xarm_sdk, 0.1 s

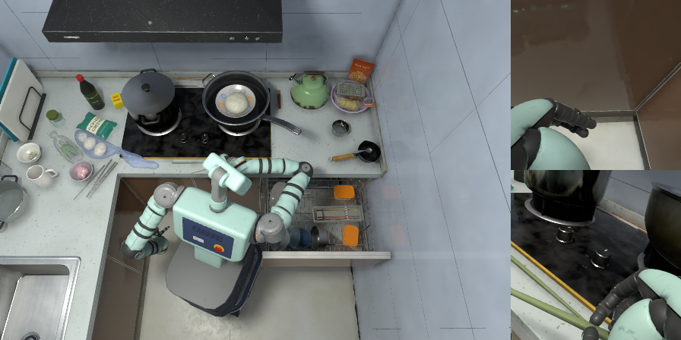R 358 128 878, -27 36 -90, 81 58 -1, 0, tips 15 30 90, 16 47 91, 5 37 57. L 34 389 430, 79 7 -61, 48 -69 54, 81, tips 13 10 103, 18 -89 104, 3 -89 105. Base. Camera -247 -310 2390, 39 16 -91, 38 -92 0
right.set_servo_cartesian([358.2, 127.7, 878.3, -179.4, -26.4, 125.3])
right.set_gripper_position(0)
right.move_thumb(15.2, 30.1, 89.7)
right.move_index(15.5, 46.8, 91.3)
right.move_middle(5.3, 36.8, 56.8)
left.set_servo_cartesian([33.9, 389.1, 430.4, 138.6, -35.7, 61.8])
left.set_gripper_position(850)
left.move_thumb(12.7, 10.3, 103.3)
left.move_index(17.8, -89.0, 104.3)
left.move_middle(3.4, -89.5, 105.3)
base.move(0.0, 0.0, 0.0)

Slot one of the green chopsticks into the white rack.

right.set_servo_cartesian([363.6, 92.7, 883.2, -175.7, -24.0, 132.7])
right.move_thumb(15.3, 31.2, 89.3)
right.move_index(16.1, 45.1, 90.7)
right.move_middle(5.3, 36.8, 57.3)
left.set_servo_cartesian([33.8, 389.2, 430.3, 138.7, -35.7, 61.8])
base.move(-0.2, 0.0, 0.0)
